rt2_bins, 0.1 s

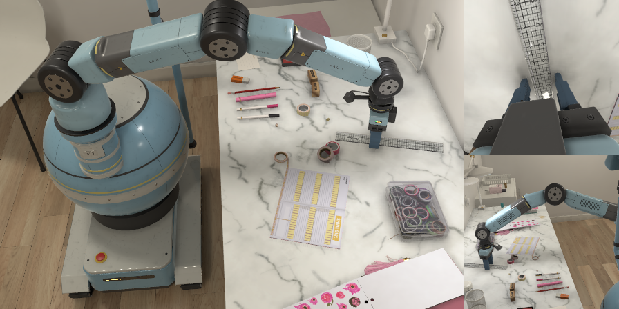R 292 859 13, 0 0 -100, 96 -28 0, 49. Camera 1386 479 1146, -69 -3 -73, 4 100 -8

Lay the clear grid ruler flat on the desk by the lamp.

0 128 128 128 128 128 128 109
